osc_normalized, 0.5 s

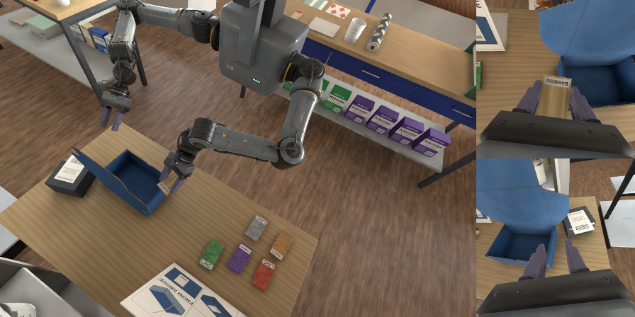R 573 -307 199, 79 20 -58, 25 -97 0, 38. L 618 19 152, 60 -14 -79, -23 -97 0, 55. Base. Camera 853 360 944, -51 -20 -84, -53 84 12

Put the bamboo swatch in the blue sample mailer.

[0.000, 0.000, 0.000, 0.000, 0.000, 0.000, 0.19, 0.186, -0.552, -0.029, -0.004, 0.002, 0.202, 0.04, 0.000, 0.000, 0.000]
